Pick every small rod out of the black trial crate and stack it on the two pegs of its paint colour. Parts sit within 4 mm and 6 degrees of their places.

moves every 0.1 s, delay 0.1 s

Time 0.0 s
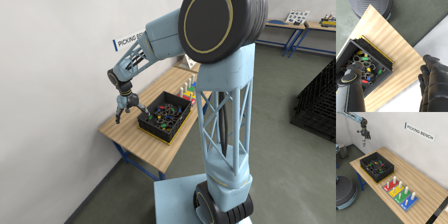C547 R447644376500600500401500484152t500408676i530590678m500590678r470590678e524513316

hold
B499500497
B495500488
B490500476
R502499500 B484500463
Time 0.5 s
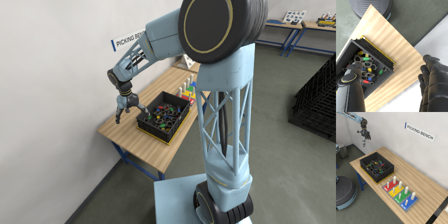C547 R447644376500600500401500484152t500408676i530590678m500590678r470590678e524513316

B480501452
B476501442
R501500501 B473502435
B470502429
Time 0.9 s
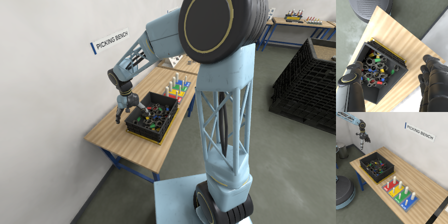C547 R447644376500600500401500484152t500408676i530590678m500590678r470590678e523513316

B468502426
R501500500 B467502424
B467502423
B469502425
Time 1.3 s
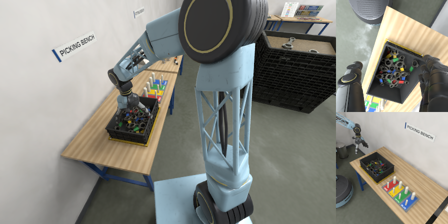C547 R447644377500600500401500484152t500408676i530590678m500590678r470590678e522513317

B471502430
B473502437
B476501446
R499499499 B481501456
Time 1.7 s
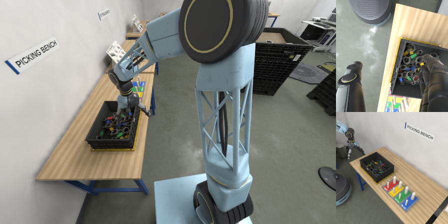C547 R447644377500600500401500484152t500408676i530590678m500590678r470590678e523513317

B486501466
B491501478
B496500491
R498500499 B502500498
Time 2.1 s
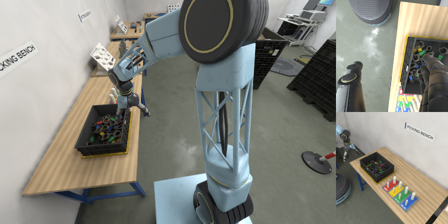C547 R447644377500600500401500484152t500408676i530590678m500590678r470590678e524513316

B509500500
B516500500
R501501501 B522500499
B528500498
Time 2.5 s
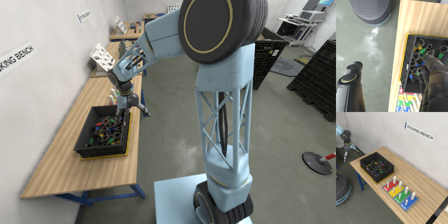C547 R447644376500600500401500484152t500408676i530590678m500590678r470590678e524513315

B535500498
B541500498
R500500501 B547500498
B552500498
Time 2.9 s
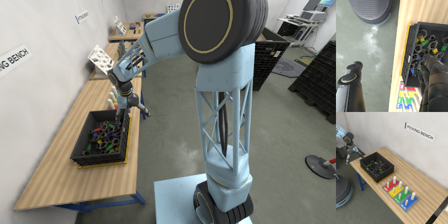C547 R447644376500600500401500484152t500408676i530590678m500590678r470590678e525513313

B557500498
B561500498
B565500497
B568500497
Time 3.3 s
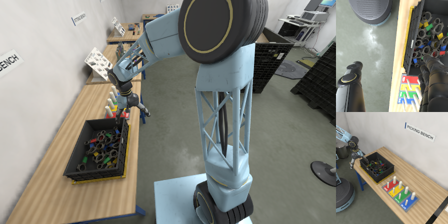C547 R447644376500600500401500484152t500408676i530590678m500590678r470590678e525513313

B571500497
B574500498
B576500497
B577500497
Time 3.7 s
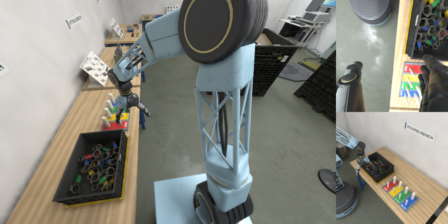C547 R447644376500600500401500484152t500408676i530590678m500590678r470590678e525513312

B578500497
B578500497
B578500497
B577500497
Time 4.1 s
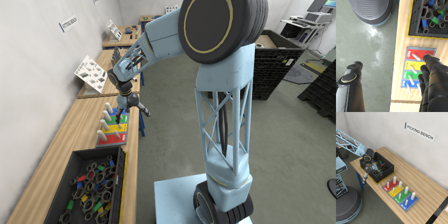C547 R447644376500600500401500484152t500408676i530590678m500590678r470590678e525513312

B575500497
B572500497
B569500498
B566500498
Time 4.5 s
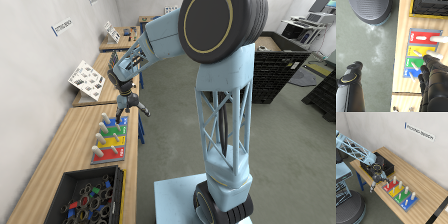C547 R447644376500600500401500484152t500408676i530590678m500590678r470590678e525513312

B563500498
B559500498
B554500498
B548500498
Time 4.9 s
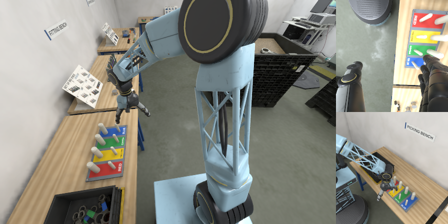C547 R447644376500600499401500484152t500408676i530590678m500590678r470590678e525513313

B543500498
B537500498
B531500499
B524500499
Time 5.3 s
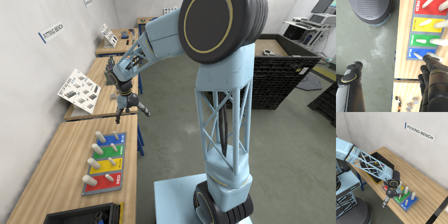C547 R447644376500600499401500484152t500408676i530590678m500590678r470590678e525513314

B518500500
B512500500
hold
B501500505
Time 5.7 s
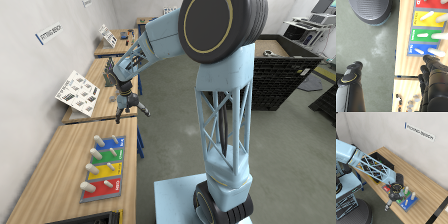C547 R447644376500600499401500484152t500408676i530590678m500590678r470590678e524513315

B499500512
B499500521
B500500529
R499500499 B500500537
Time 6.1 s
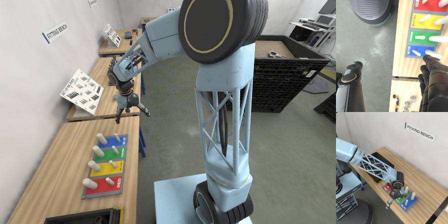C547 R447644376500600500401500484152t500408676i530590678m500590678r470590678e525513316

B500500543
B500500550
R500499499 B500500557
B500500563
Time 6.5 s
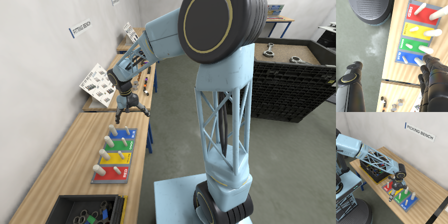C547 R447644376500600500401500484152t500408676i530590678m500590678r470590678e525513316

B500500568
B500500572
R500500500 B499500576
B499500579
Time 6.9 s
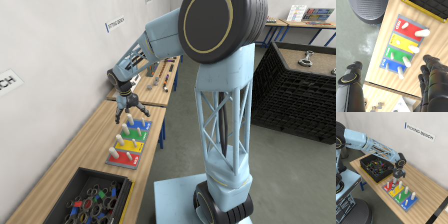C547 R447644376500600500401500484152t500408676i530590678m500590678r470590678e526513316

R500500499 B500500582
B500500583
R500500500 B500500583
B500500583
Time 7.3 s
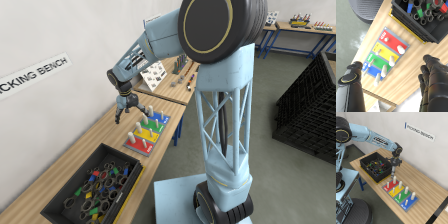C547 R447644376500600500401500484152t500408676i530590678m500590678r470590678e526513316

B500500582
B500500579
B500500576
B500500573
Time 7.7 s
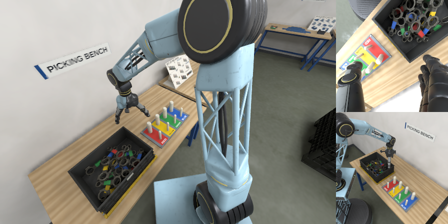C547 R446644376500600500401500484152t500408676i530590678m500590678r470590678e526513316

B500500569
B500500564
B500500558
B500500551
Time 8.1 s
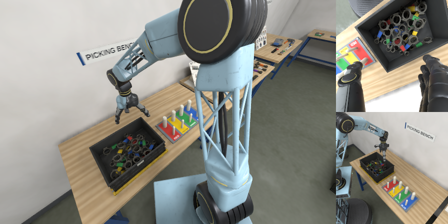C547 R446644376500600500401500484152t500408676i530590678m500590678r470590678e525513316

R501500501 B500500544
B500500536
B500500529
B500500521
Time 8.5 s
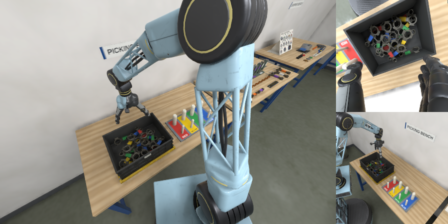C547 R447644376500600500401500484152t500408676i530590678m500590678r470590678e525513316

R501500500 B500500513
R502500501
hold
hold
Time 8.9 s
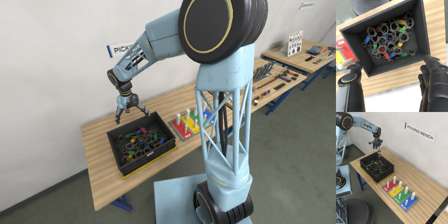C547 R447644376500600500401500484152t500408676i530590678m500590678r470590678e524513316

hold
R501507493500495500500
R502516486500490500500t500504500i500496500m500496500r500496500
R503527475500483500500t500507500i500493500m500493500r500493500
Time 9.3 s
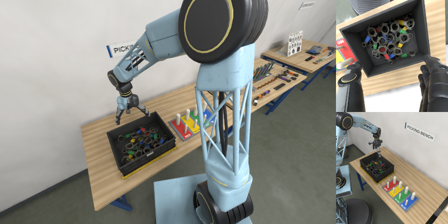C547 R447646375500600500402500480152t500408676i530590678m500590678r470590678e524513316

R503534468500478500500t500510500i500490500m500490500r500490500
R504538464500476500500t500510499i500490499m500490499r500490499
R504537465500476500500t500509499i500490499m500490499r500490499
R504530471500481500500t500507500i500490500m500490500r500490500
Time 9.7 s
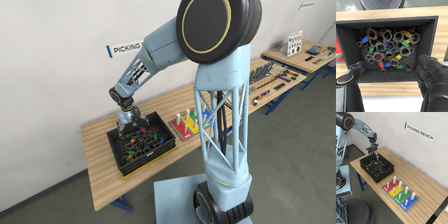C547 R449660362500600500413500451134t500420676i530577678m500577678r470577678e523514317

R503521479500486500500t500506500i500490500m500490500r500490500
R501510489500492500500t500506500i500489500m500489500r500489500
R500504496t500507500i500489500m500489500r500489500
Rt500508499i500489500m500489500r500489500
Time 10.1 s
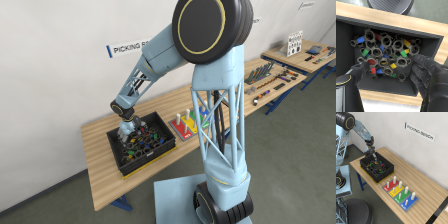C547 R449667354501600500423501436114t500427676i530564678m500564678r470564678e522515319

Rt500509499i500489500m500489500r500489500
Rt500509499i500489500m500489500r500489500
Rt500509500i500488500m500488500r500488500
Rt500510500i500495500m500495500r500495500
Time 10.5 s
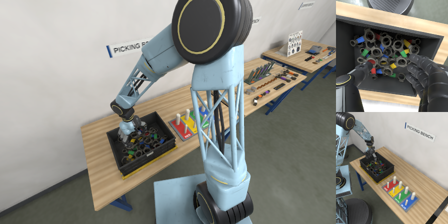C547 R449667354501600500423500437091t500437676i530551678m500551678r470551678e521515319

Rt500511500i500495500m500495500r500495500
Rt500511500i500496500m500496500r500496500
Rt500510500
Rt500504500
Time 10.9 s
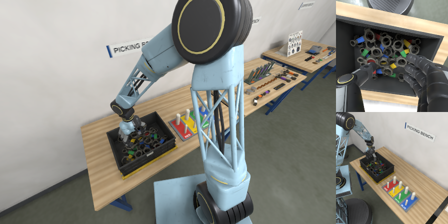C547 R449667354501600500423500437073t500448676i530544678m500544678r470544678e521515319

Rt500501500i500499500m500499500r500499500
R505501502500505500500t500502500
R513503505499514499500t500504500i500498500m500498500r500498500
R524505509497525498500t500511498i500495499m500495499r500495499
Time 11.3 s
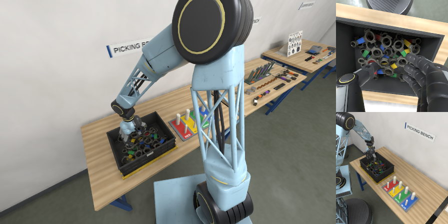C547 R451668355501600500420500440068t500452676i530543678m500543678r470543678e522515319

R534507512496535498500t500502500i500501500m500501500r500501500
R541508515495542498500i500502500m500502500r500502500
R544508516494545498500
R546509518493544499500
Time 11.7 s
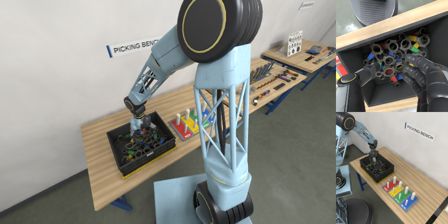C547 R465671360502600493401501488064t500456675i530543678m500543678r470543678e524514319

R549511519494542500500
R547511517495534501500
R540510514497522501500
R526507510498511500500
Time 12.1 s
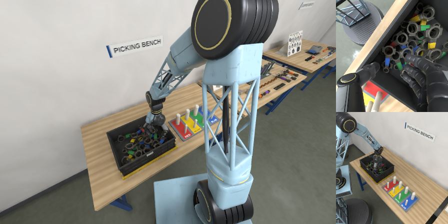C547 R483675367495599485409501541065t500455676i530543678m500543678r470543678e531515322

R512503504499504500500
R502501501500501500500
R500500500
hold
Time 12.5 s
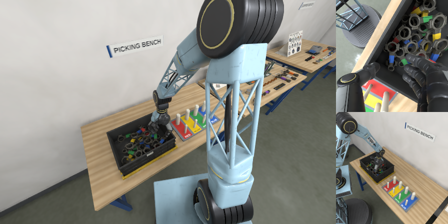C547 R488676369494599484412502547065t500455676i530543678m500543678r470543678e534515324

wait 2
R500508500t500502500i500498500m500498500r500498500
R501517501t500505500i500495500m500495500r500495500
R502524502500500501500t500509500i500491500m500491500r500491500
R502524502t500511500i500489500m500489500r500489500
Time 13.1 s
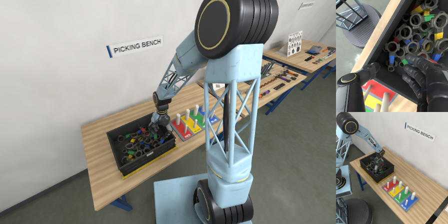C547 R488680369494599484412502547062t500456676i530541678m500541678r470541678e533517327

R502524501501501501500t500508500i500493500m500493500r500493500
R501523502501501501500t500507499
R502524502t500501500
R502524502500500502500t500503500i500497500m500497500r500497500
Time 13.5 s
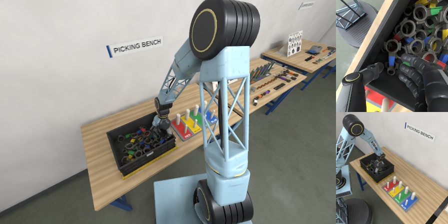C547 R489690370492599485412500547043t500466676i530532678m500532678r470532678e532522335

R501523502t500505499
R501522501t500515496i500493498m500493498r500493498
R501521500t500501500i500499500m500499500r500499500
R500520500501501501500t500503500i500498500m500498500r500498500
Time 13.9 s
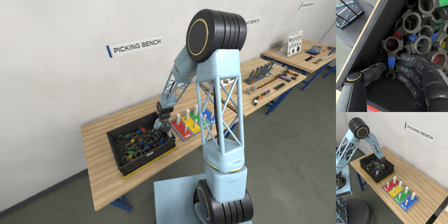C547 R489699371491598484412499547033t500472675i530528677m500528677r470528677e531527343

R500519499t500495502i500501501m500501501r500501501
R500517499
R500511499
hold
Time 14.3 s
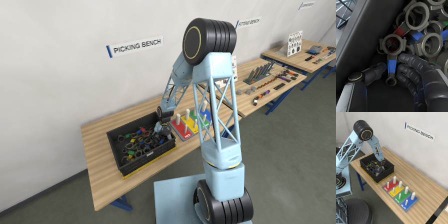C547 R489707370490598485412498548033t500472675i530528678m500528678r470528678e530533349

hold
hold
hold
Rt500503500i500497500m500497500r500497500
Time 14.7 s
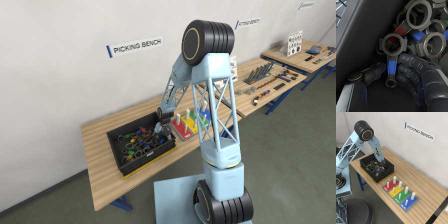C547 R490708370490598485412498548034t500471676i530528678m500528678r470528678e529533350

Rt500504500i500496500m500496500r500496500
Rt500504500i500496500m500496500r500496500
Rt500504500i500501500m500496500r500496500
Rt500504500m500496500r500496500
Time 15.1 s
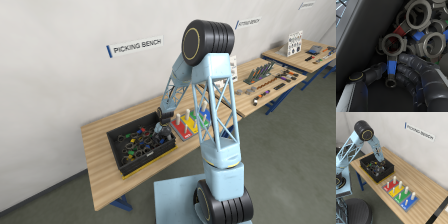C547 R489708370490598485412498548027t500474676i530526678m500524678r470524678e529533350

Rt500504500m500496500r500496500
Rt500504500m500496500r500496500
Rt500499500m500501500r500496500
Rm500501500r500496500
Rt500505498i500498499m500497499r500499499
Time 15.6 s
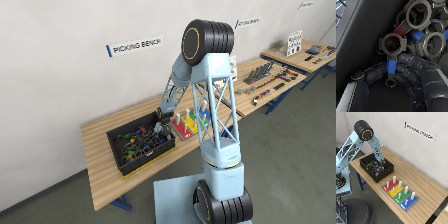C547 R490708370490598485412498548022t500477676i530528678m500521678r470519678e529533350

Rt500515495i500493498m500492498r500494498
Rt500516494i500492498m500491497r500493497
R500496500t500517494i500492498m500491497r500491497
R500489500t500516494m500490497
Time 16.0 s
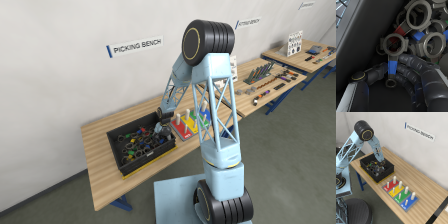C547 R490708370490598485412498548017t500480675i530524677m500520678r470518677e529533350

R499480500t500516494m500489497r500490497
R499471499t500518492i500493498m500487495r500489496
R498462499501500499500t500521491i500491498m500485495r500488496
R496455500502500498500t500523489i500490497m500484494r500487495
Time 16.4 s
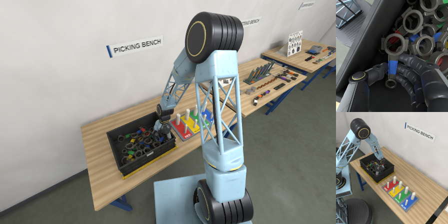C547 R489699370490598486412498548017t500480675i530524677m500520678r470518677e531528344

R494451499503500498500
R494452499502500498500
R495459499502500498500
R496469500501500498500
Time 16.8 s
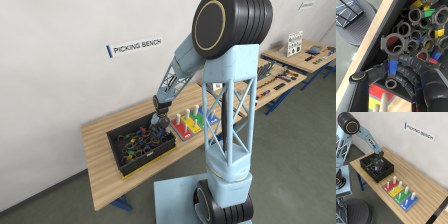C547 R487680370493599490412498548016t500481675i530523677m500520678r470518677e532517327

R498480500
R499490501
R500497500500500500500
hold
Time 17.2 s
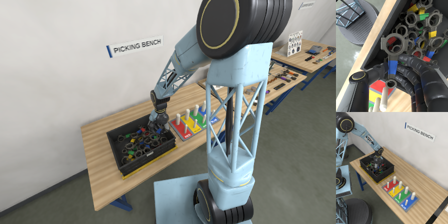C547 R486673370494599491412499548016t500481675i530523677m500520678r470518677e533513319

hold
hold
R510499507500504500500
R521498515500508500500
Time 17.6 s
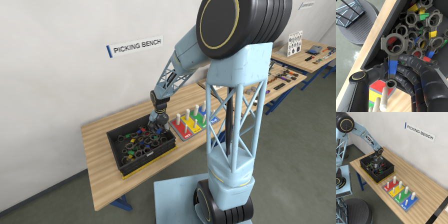C547 R486673370494599491412499548016t500481675i530523677m500520678r470518677e533513319

R535496524501514500500
R544496530501519500500
R551496534502523500500
R554498537502527499500
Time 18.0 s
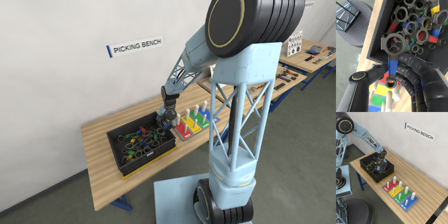C547 R501672381493600494425499566016t500481675i530523677m500520678r470518677e537513320

R554499537501530499500
R553500537501533499500
R554501537501534499500
R554501537501534499500
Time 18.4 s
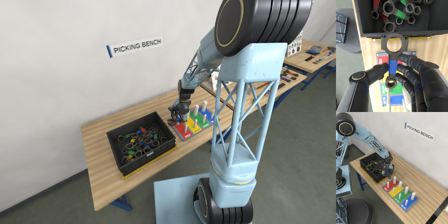C547 R523673396492600499461498592016t500481675i530523677m500520678r470518677e543514323

R554501537501534498500
R554501537501535498500
R554501538501535498500t500522490m500483493
R554501537501535498500
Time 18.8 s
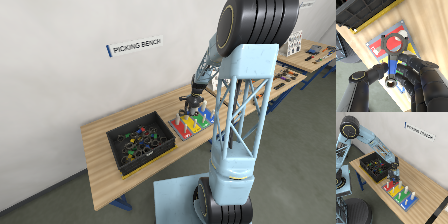C547 R546673412494600502509498600016t500481675i530523677m500520678r470518677e546518331

R553502537501534498500
R552501537501534498500
R552502537501533498500
R551504537501531499500
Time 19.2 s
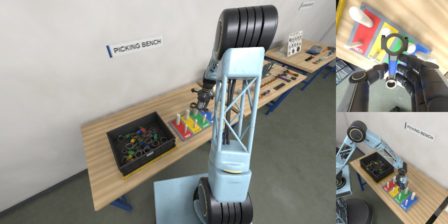C547 R568674427499600504555497583016t500481675i530523677m500520678r470518677e548525341

R548508534500526499500
R544512531500520499500
R536515525501513499500
R527514519501508499500
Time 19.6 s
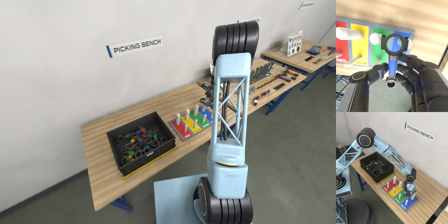C547 R587679441501600503580497560016t500481675i530523677m500520678r470518677e551535354

R515508511
R505502504
hold
hold
